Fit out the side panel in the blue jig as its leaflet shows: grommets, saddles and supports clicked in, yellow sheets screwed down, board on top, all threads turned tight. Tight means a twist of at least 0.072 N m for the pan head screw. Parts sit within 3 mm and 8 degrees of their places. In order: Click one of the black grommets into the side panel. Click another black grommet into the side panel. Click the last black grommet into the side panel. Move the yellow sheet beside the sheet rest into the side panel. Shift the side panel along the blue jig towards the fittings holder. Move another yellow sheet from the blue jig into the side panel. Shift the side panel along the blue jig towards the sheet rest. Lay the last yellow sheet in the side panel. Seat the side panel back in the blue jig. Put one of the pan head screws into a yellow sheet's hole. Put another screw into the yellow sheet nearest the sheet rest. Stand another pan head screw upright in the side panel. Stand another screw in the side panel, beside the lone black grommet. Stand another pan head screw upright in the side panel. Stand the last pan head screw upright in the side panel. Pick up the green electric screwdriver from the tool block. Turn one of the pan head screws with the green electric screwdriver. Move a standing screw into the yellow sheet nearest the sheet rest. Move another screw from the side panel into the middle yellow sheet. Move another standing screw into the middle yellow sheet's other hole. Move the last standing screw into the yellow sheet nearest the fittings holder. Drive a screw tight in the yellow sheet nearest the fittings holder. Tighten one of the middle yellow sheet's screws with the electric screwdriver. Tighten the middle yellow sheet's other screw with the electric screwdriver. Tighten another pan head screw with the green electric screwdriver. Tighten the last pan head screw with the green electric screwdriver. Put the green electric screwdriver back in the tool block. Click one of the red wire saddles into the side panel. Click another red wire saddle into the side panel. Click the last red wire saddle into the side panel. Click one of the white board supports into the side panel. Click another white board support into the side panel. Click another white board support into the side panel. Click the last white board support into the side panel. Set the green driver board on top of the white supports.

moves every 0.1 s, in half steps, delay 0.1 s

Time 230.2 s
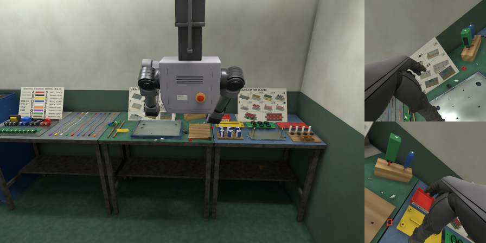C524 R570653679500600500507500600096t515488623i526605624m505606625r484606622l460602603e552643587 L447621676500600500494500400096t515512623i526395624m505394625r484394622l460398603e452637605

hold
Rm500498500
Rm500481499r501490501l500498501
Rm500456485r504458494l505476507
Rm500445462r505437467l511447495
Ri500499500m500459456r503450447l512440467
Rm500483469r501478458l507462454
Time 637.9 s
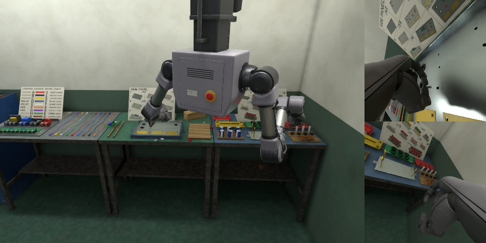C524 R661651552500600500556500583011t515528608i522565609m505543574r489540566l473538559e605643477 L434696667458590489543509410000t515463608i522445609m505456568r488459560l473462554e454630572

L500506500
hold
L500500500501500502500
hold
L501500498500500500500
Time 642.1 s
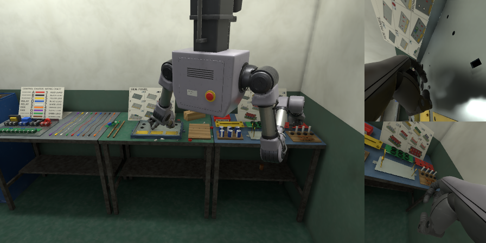C524 R661651552500600500556500583011t515528608i522565609m505543574r489540566l473538559e605643477 L436699667433573486537516409006t515469608i522438609m505457574r489460566l473463559e470633577

L491486496510500471500
L491486496511500466500
L489488495512498464500
L488490497511498466500
L488490497511498466500
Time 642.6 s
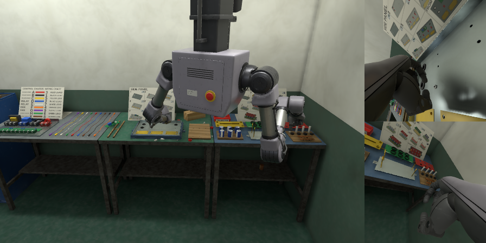C524 R661651552500600500556500583011t515528608i522565609m505543574r489540566l473538559e605643476 L435696666452587492541514410006t515469608i522438609m505457574r489460566l473463559e454631570

L491490496512498464500
L493492496507500473500
L496496499504500486500
L502500501
hold
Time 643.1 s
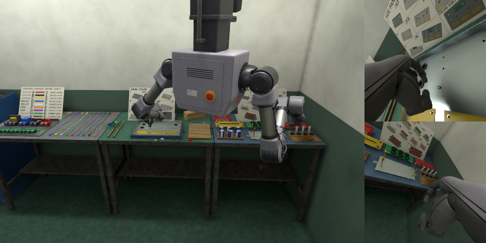C524 R660651552500600500556500583011t515528608i522565609m505543574r489540566l473538559e605643476 L433694665479598500546510412006t515469608i522438609m505457574r489460566l473463559e441623567

hold
hold
hold
L498500499
hold
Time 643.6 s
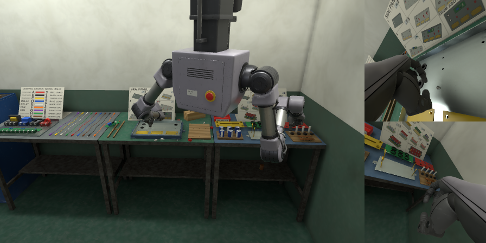C524 R661651552500600500556500583011t515528608i522565609m505543574r489540566l473538559e605643477 L434694665479598500546510412006t515469608i522438609m505457574r489460566l473463559e441623567

hold
hold
L530500479503486495500t500501500i500498500
L559502457509472490500
L570504446509468488500
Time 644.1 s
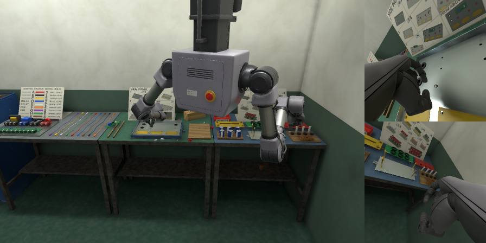C524 R660651552500600500556500583011t515528608i522565609m505543574r489540566l473538559e605643477 L438694662482598501553510416007t515469608i522437609m505457574r489460566l473463559e441624565

L572502446510468486500
L569502450510468486500
L571502448510468486500
L574502447510468486500
L571502450507468487500
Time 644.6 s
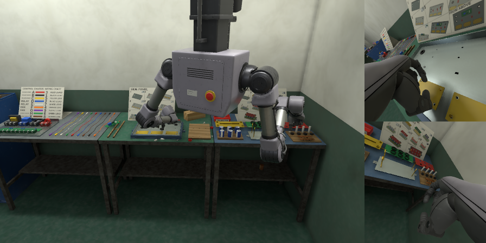C524 R661651552500600500556500583011t515528608i522565609m505543574r489540566l473538559e605643477 L458695648494600507577510437008t515470608i522437609m505457574r489460566l473463559e448632554

L569502450507468487500
L571502450510468486500
L571504448510468486500
L571504448507468487500
L571502450507468487500
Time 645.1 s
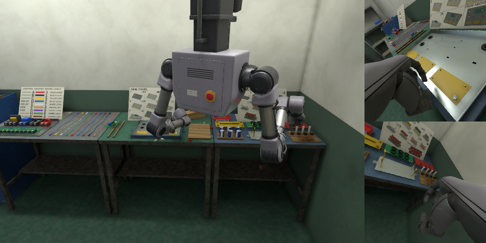C524 R661651552500600500556500583011t515528608i522565609m505543574r489540566l473538559e605643477 L476695635502599515592504462008t515470608i522437609m505457574r489460566l473463559e465641543

L567504451509470488500
L549518461507476489500
L533528476504486493500
L513518491
L502506499501498498500
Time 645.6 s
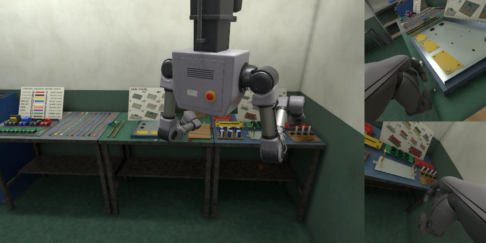C524 R661651552500600500556500583011t515528608i522565609m505543574r489540566l473538559e605643477 L492699624507597523599496486008t515470608i522437609m505457574r489460566l473463559e481645534

hold
L500500500
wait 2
L497516510499496502500
L495530517499494502500
L496534515
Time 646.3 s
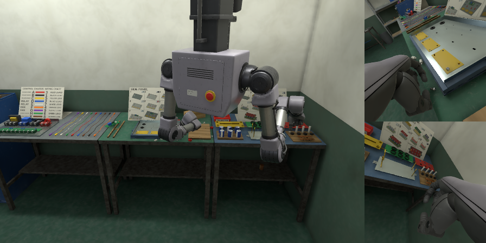C524 R661651552500600500556500583011t515528608i522565609m505543574r489540566l473538559e605643477 L492701624507597523599496487008t515470608i522437609m505457574r489460566l473463559e482645535

L498534506
L498528499
L499518498
hold
hold
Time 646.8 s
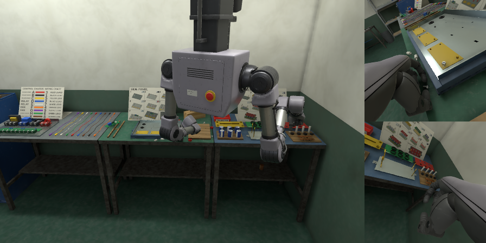C524 R661651552500600500556500583011t515528608i522565609m505543574r489540566l473538559e605643477 L491708626506597523599496489008t515470608i522437609m505457574r489460566l473463559e483645538

L501504498t501498501i500501501
Lt500495501i499504501
hold
Li500505500
Li499505500
Li499505500
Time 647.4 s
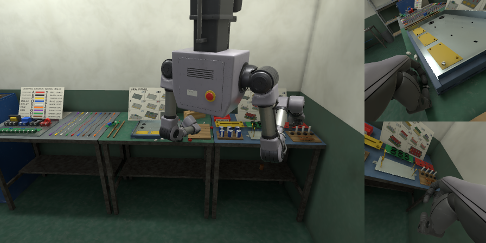C524 R661651552500600500556500583011t515528608i522565609m505543574r489540566l473538559e605643477 L491708626506597524599496489002t515466608i522441609m505457574r489460566l473463559e483645538

Lt500498500i499505500
Lt500497500i499505500
Li500505500
Lt500501501i500501500
Lt500498500i500502499m500500499
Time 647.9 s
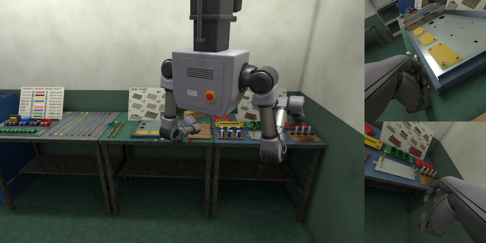C524 R661651552500600500556500583011t515528608i522565609m505543574r489540566l473538559e605643477 L491708626506597524599496489000t516463608i521449609m505457574r489460566l473463559e483645538

Lt501496499i500504498m500500497r500500497l500500498
hold
Lt500497499m500500497r500500497l500500497
Lm500500497r500500497
Lm500500497l500500498
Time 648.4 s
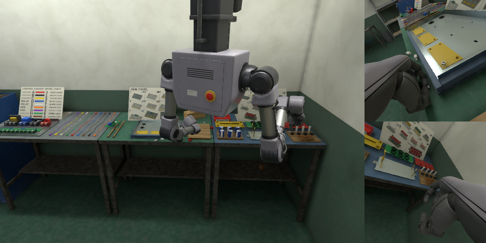C524 R661651552500600500556500583011t515528608i522565609m505543574r489540566l473538559e605643477 L491708626506597524599496489000t516463607i521450609m505456570r489460562l473463557e483645538

Lm500500497r500499497l500500498
L501502498
L501494498m500499498l500499498
L500484500
L500468500r500499499
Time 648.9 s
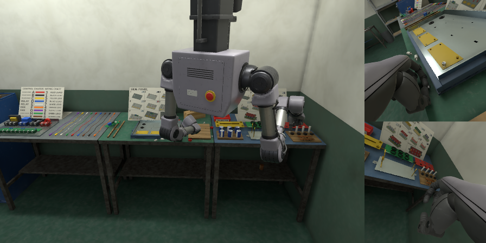C524 R661651552500600500556500583011t515528608i522565609m505543574r489540566l473538559e605643477 L491708626506597523599496489000t515462607i521450609m505456567r488459559l473462554e483645538

L500458500t501498500i500502499r500499500l500499500
L500472500m500501501r500500501
Ll500500501
L500498500
hold
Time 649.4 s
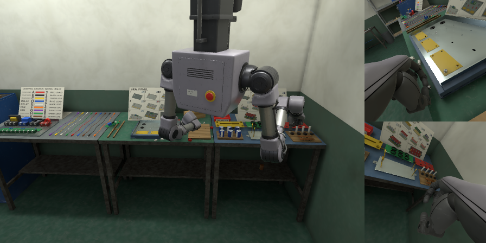C524 R661651552500600500556500583011t515528608i522565609m505543574r489540566l473538559e605643477 L491701626506597523599496489000t516462608i521450609m505456567r488459559l473461554e482645537

L503494505
L517466521500508500500
L533438542499518498500
L545438555499526498500
L556448564499532498500
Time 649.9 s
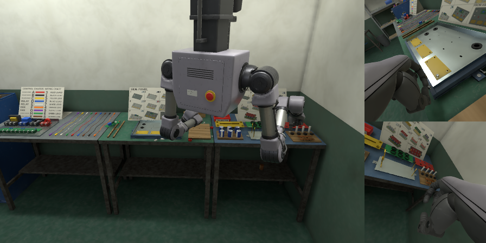C524 R661651552500600500556500583011t515528608i522565609m505543574r489540566l473538559e605643477 L496692632509597522598495480000t516462608i521450609m505456567r488459560l473461554e483645540

L561464568499534498500
L561478568499534498500
L561494568501534498500
L561506566502534499500
L562520564504534501500t501497499i500503498
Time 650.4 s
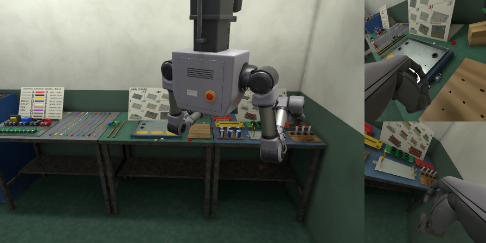C524 R661651552500600500556500583011t515528608i522565609m505543574r489540566l473538559e605643477 L513686651517597517586493450000t516462608i521450609m505456567r488459560l473461554e493644554

L560534561504534501500t501496499i500504498m500499499r500500499l500500499
L552554553504530501500l500499499
L539568539504522501500
L524564521502512499500i500505497m500500499
L510548509502504499500
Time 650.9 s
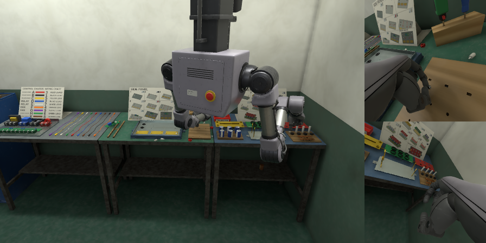C524 R661651552500600500556500583011t515528608i522565609m505543574r489540566l473538559e605643477 L527698665520597514570496429000t516462608i521450610m505455566r488459559l472461553e503641565

L499532502
L499520498r500499499
Lt501497499i500503498
Lm500500501r500500501
Lm500500502l500501501
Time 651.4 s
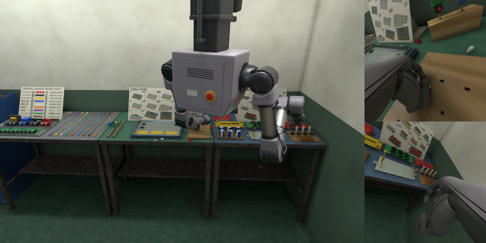C524 R661651552500600500556500583011t515528608i522565609m505543574r489540566l473538559e605643477 L528705665520597514570496428000t516462608i521450610m505456565r488458558l472460553e504640566

L500502500r500501502
hold
L500500500t500498499
Lt500499500i500501500
Lt500501500i500499500r500500499
